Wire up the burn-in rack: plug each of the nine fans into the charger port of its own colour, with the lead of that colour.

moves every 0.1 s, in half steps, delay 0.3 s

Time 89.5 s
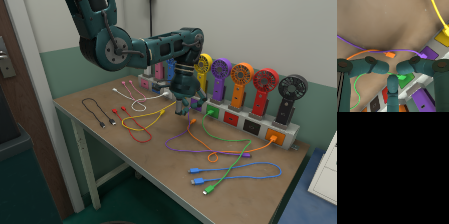C530 R518592411521592532550461577014t500484637i513508636m487508636e468528362

R427508522506484500500
R447504517506488500500
R464504512503492500500
R476502509501494501500
R489502505
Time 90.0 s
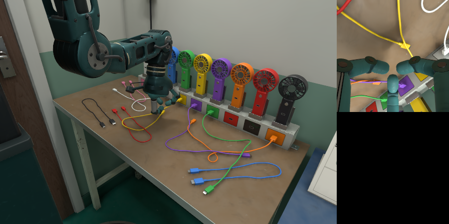C530 R497594417517590539536457583014t500484637i513508636m487508637e458529354

R497500503500498500500
R500500500
hold
Rt500502507
Rt500510507
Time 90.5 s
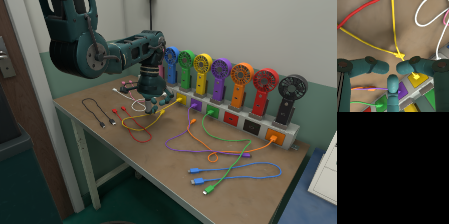C530 R492595419516590540533457584014t500484637i513508636m487508637e457529353

Rt500516498
Rt500524484
Rt500523482
Rt500521481
Rt500518481
Rt500515481
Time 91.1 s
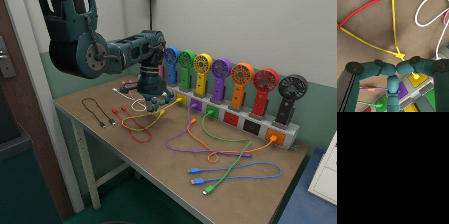C530 R492595419516590541533456584004t500500637i513508636m486508637e457529353

hold
hold
R501508501
R501516504
R501526504
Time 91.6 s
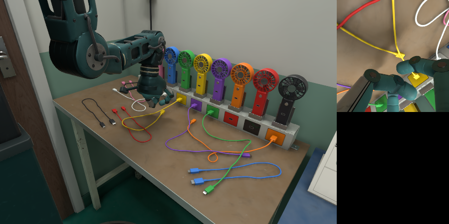C530 R492595419516590540533457584023t500528609i513508636m486508637e457529353

R501532507500502500500
R501540507t500500499
R503542509t500500498
R503536506
R501528504
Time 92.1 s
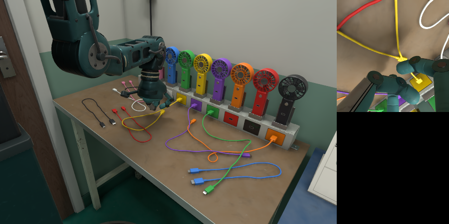C530 R492600420516590540534457584023t500529606i513508636m486508637e458529354

R500522503t500500501
R500518503
R501510504t500500502
R504504507
R505502511
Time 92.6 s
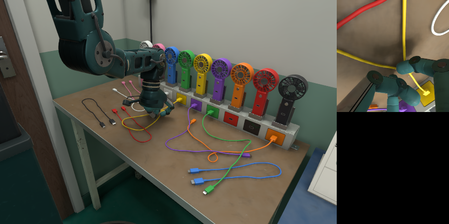C530 R493608422516590540534456583024t500529604i513508636m486508637e459529358

R505500511
R504500510t500500499
R504500510t500500498
R504500510
R504500507
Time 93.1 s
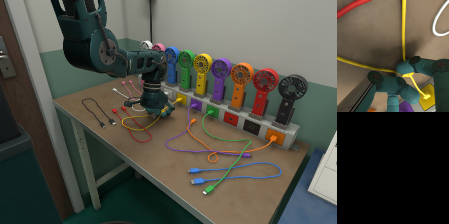C530 R494610424516590540534456583023t500529606i513508636m486508637e461529360

R503500506
R501500504t500500501
R501500504t500500502
R501500501
hold
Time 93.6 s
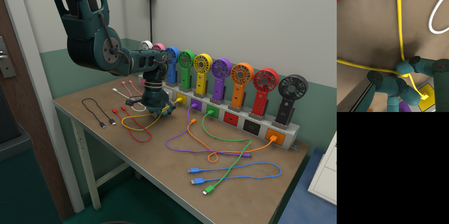C530 R495610426516590540534457583024t500529604i513508636m486508637e462528362

hold
Rt500500499
Rt500500498i492495502m508495502
Ri487492488m513492489
Ri487492488m514492488
Ri487492487m513492487
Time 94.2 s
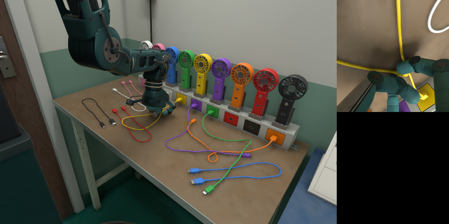C530 R495610426516590540534456583023t500529606i513508636m486508637e462528363

Rt500500501i487493487m513493487
Rt500500502
hold
hold
hold
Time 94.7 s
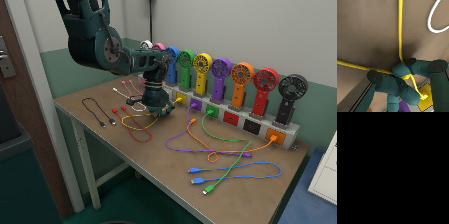C530 R495610426516590540534457583015t500529605i508505634m492505634e462528363

Rt500500499
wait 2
R499498496
R496496493
R493496484
R489496477
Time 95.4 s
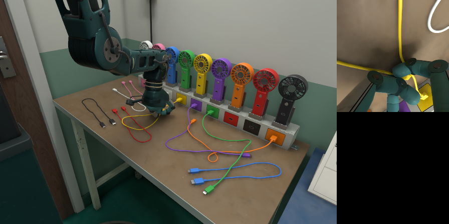C530 R495610426516590540534456583015t500529605i508504633m492505633e462528363

R487494469
R487494469
R492494480
R499492493
R503484500500502500500
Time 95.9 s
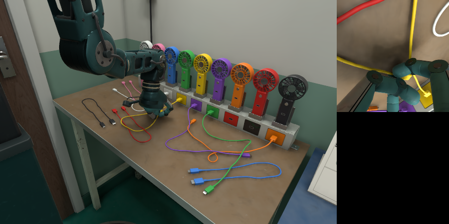C530 R493609421516590540534457584015t500529606i508504633m492505633e459529358

R506476500500504500500
R516460502500508500500
R528448501501512499500
R549438503503522497500
R566436503503530497500
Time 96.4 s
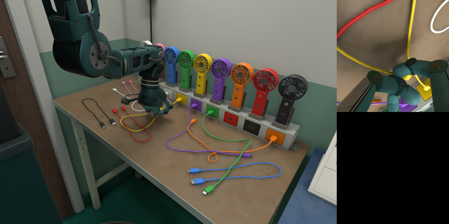C530 R493604419517590540535456583015t500529605i508504633m492505633e458529355

R582440508503536497500t500500501
R585450514501534499500
R576470522499526501500
R559490527496516501500t500500499
R540502525496508501500t500500498
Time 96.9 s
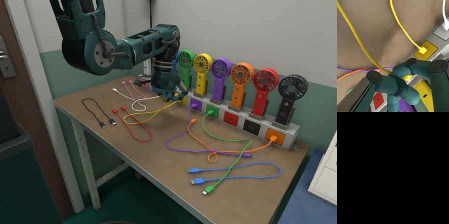C530 R511588421529589536555454569015t500529606i508505633m492505633e463528360

R525504520497504503500
R515504513
R510504510
hold
hold
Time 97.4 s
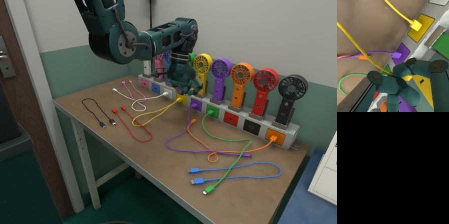C530 R521587426530590531562457566015t500529604i508505633m492505633e471526369

R500500500
hold
hold
R506496503497502500500
R510492505
R513490507497502500500
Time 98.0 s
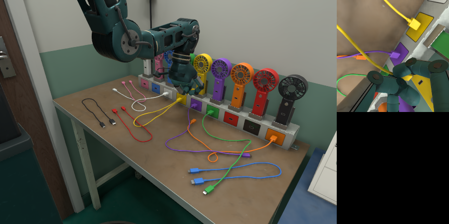C530 R522587427530590531561457566015t500529604i508505633m492505633e472525370

R513492507497502500500
R510494507
R507498507
R507500507
R506500506
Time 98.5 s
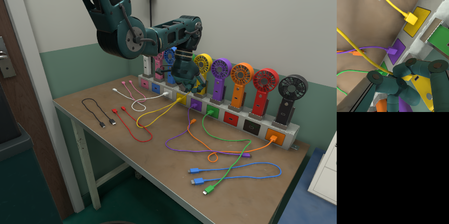C530 R524586428530591529563458566015t500529604i508505633m492505633e474524373

R504500504
R504498504
R504498504
R506496506
R510494510
